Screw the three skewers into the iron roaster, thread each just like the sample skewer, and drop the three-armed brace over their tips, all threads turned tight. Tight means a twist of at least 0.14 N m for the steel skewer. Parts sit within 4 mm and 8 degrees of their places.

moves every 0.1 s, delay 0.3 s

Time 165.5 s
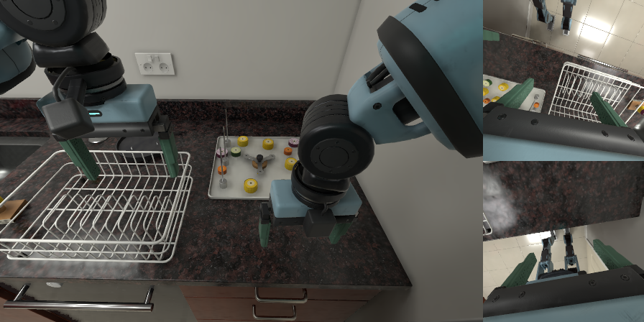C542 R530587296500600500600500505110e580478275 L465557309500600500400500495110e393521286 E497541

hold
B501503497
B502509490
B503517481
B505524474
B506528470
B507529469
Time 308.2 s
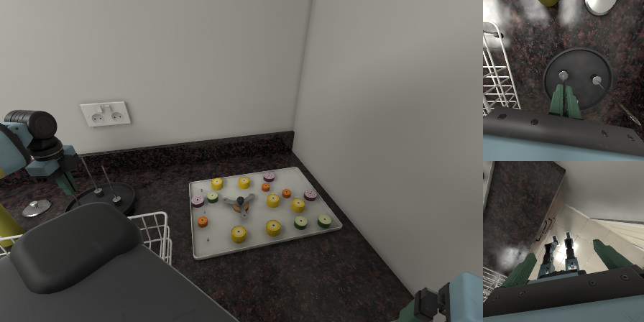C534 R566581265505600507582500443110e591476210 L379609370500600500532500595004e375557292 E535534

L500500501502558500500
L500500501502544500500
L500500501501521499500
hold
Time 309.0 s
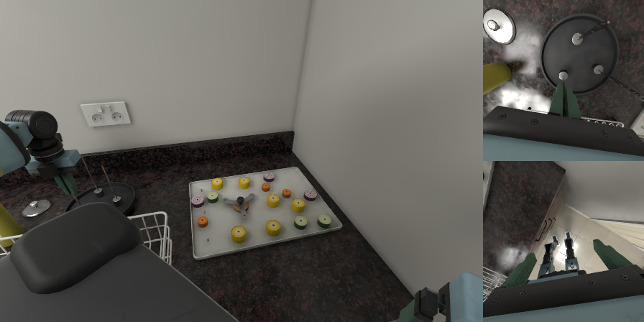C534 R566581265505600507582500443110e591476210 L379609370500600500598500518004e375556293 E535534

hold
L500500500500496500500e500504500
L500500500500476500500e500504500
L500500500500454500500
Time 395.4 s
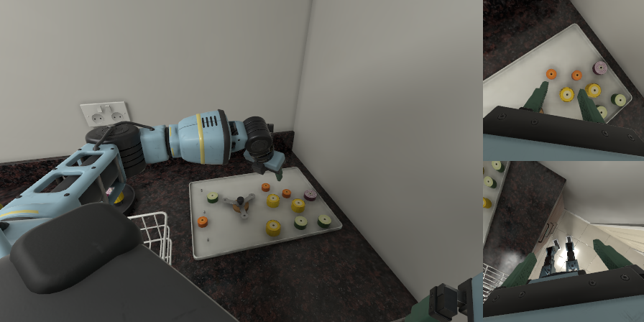C534 R565573264509599513582500443110e589473201 L536610392529588539580500440057e447557345 E535534

L550513504501506500500
L544518503500506499500
L531522502500504499500
L515520502501502500500
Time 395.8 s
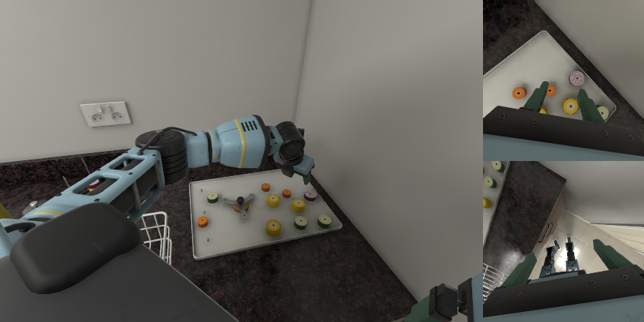C534 R565573264509599513582500443110e589473201 L562616394533588535573500431057e470561343 E535534

L504515502
hold
hold
hold
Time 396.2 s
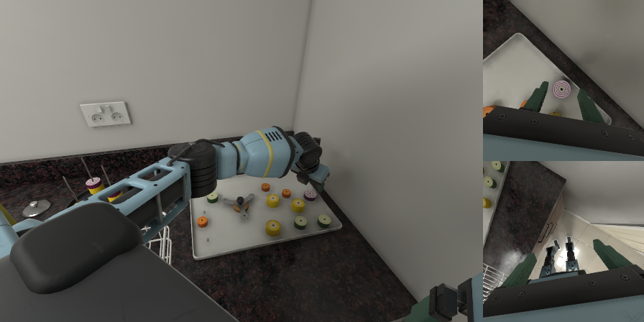C534 R565573264509599513582500443110e589473201 L568624394534587534570500429057e481566339 E535534

L500500500
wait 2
L501512499
L501524499
L501525499
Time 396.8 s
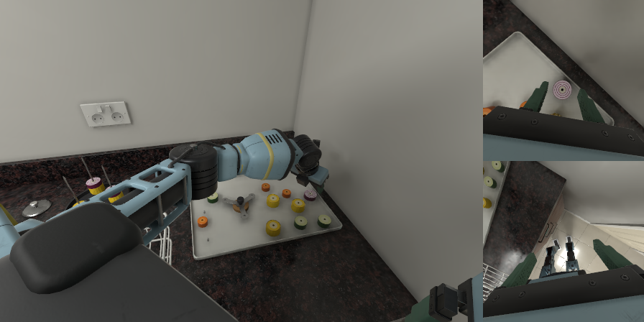C534 R565573264509599513582500443110e589473201 L568624394534587535570500429057e481566339 E535534

L500517500
L500509500
hold
hold
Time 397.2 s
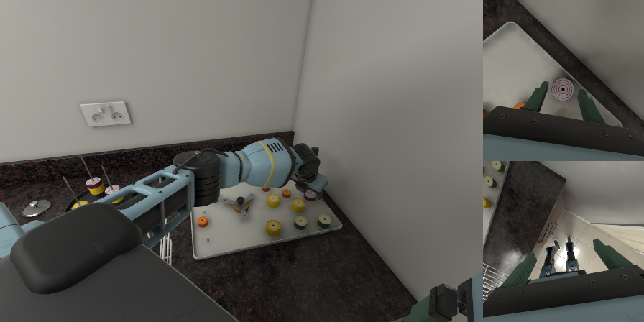C534 R565573264509599513582500443110e589473201 L568633394534587534570500429057e483570337 E535534

hold
hold
L500500500500500500460
L500500500500500500460
L500500500500500500460
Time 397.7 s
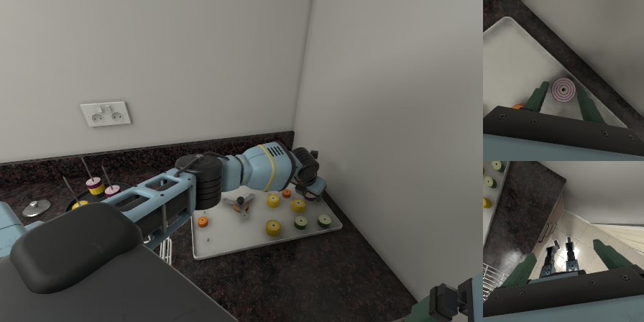C534 R565573264509599513582500443110e589473201 L568634394534587534570500429057e483571337 E535534

L500500500500500500490
L499492500500500500490
L498479499500500500490e492486506
L489469498500498500490
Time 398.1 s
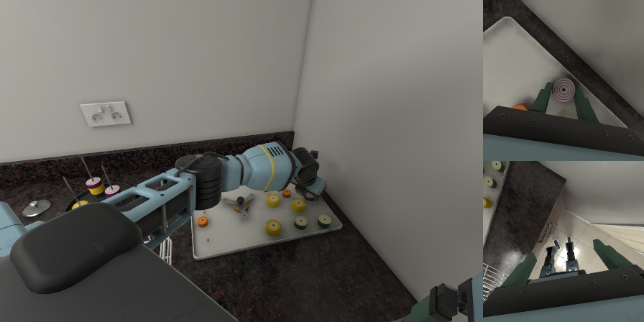C534 R565573264509599513582500443110e589473201 L568634394534587534570500429042e483571337 E535534

L474469495500496500500
L460476493499495500500
L452483492499493500500
L448488491499493500500
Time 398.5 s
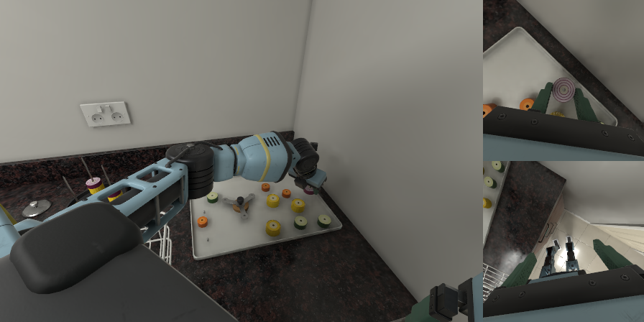C534 R565573264509599513582500443110e589473201 L560621392533587536573500432042e474564342 E535534

L448489491500493500500
L448489491500492500500
L448489491499492501500
L448490491499493501500
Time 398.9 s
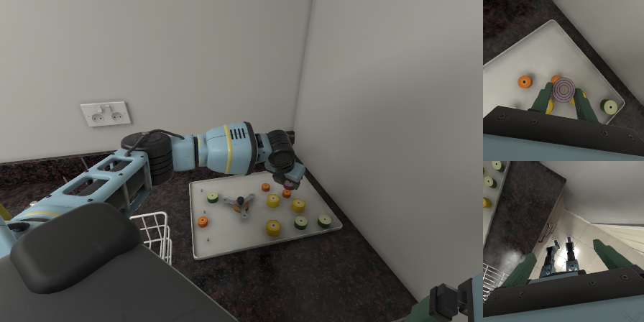C534 R565573264509599513582500443110e589473201 L538616389530587540580500440042e451561345 E535534

L448490491500493500500
L448490491500492500500
L447489491499492501500e456489484
L448489491499493501500e457488482
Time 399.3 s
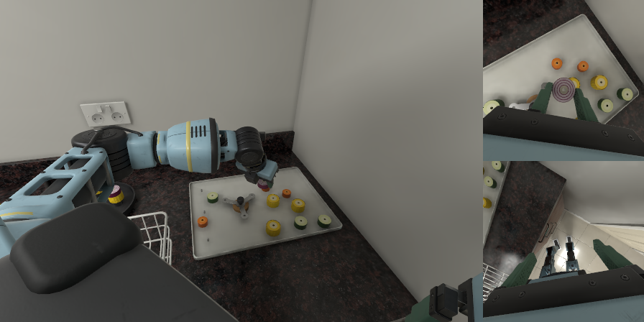C534 R565573264509599513582500443110e589473201 L519612385526587542586500448042e430558342 E535534

L448490491500493500500
L448490491500492500500
L448489491499492500500
L449489491499493500500
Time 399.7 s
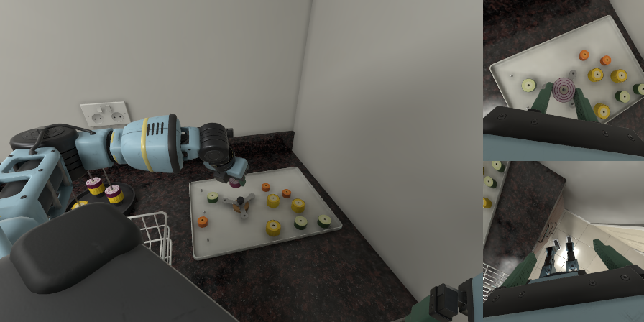C534 R565573264509599513582500443110e589473201 L496607381521587545591500458042e410554334 E535534

L449489491500493501500
L449489491500492501500
L448489491500492500500
L448490491500493500500
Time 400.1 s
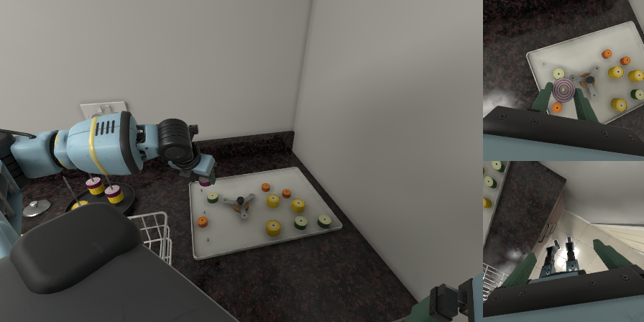C534 R565573264509599513582500443110e589473201 L473602377515587547595500469042e393551321 E535534

L449490491500493500500
L449489492500493500500e478497460
L449489492499492501500
L449489491500492501500
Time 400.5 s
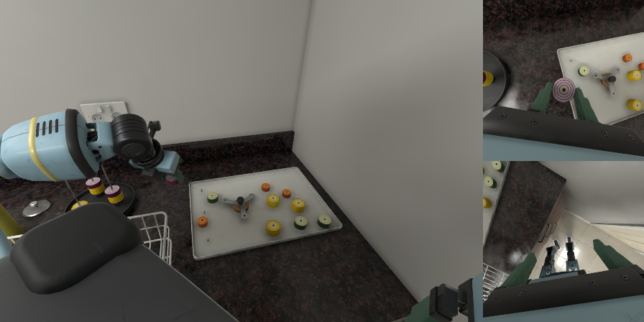C534 R565573264509599513582500443110e589473201 L450597373510587548598499480042e380547303 E535534

L448489491500493500500
L448489491500493500500e489499461
L449489492500492500500e492501464
L449489492500492500500e494500467
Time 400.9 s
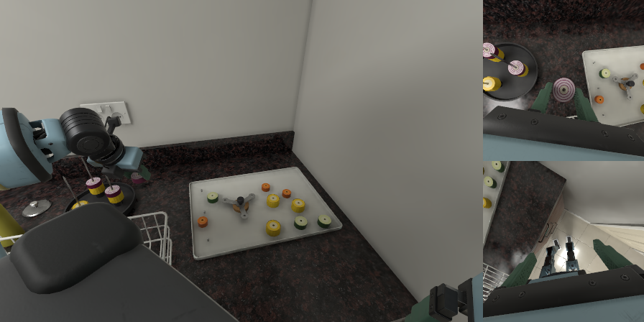C534 R565573264509599513582500443110e589473201 L427592370505587549600500491042e373546285 E535534

L448489492500492500500e496500469
L449489491500493500500e497500472
L449489491500493501500e499500475
L452492492500493501500e499500480
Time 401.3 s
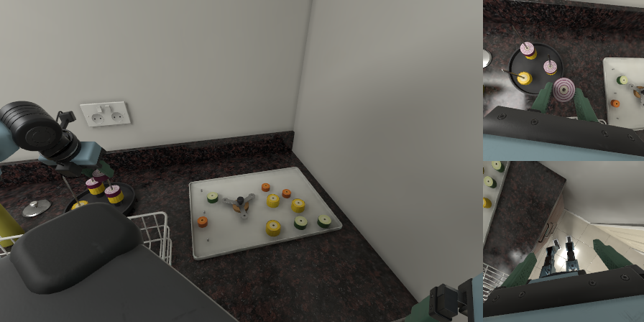C534 R565573264509599513582500443110e589473201 L404587366499587549600499503042e370546270 E535534

L459497493500494500500e500501484
L471504495500495500500
L485511498
L495511500
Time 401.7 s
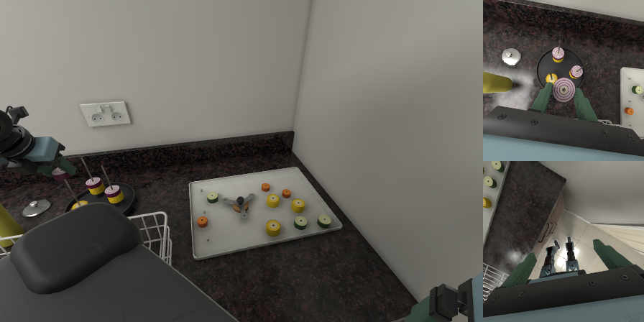C534 R565573264509599513582500443110e589473201 L384584362494587548599499513042e369547260 E535534

L499506500
hold
hold
hold
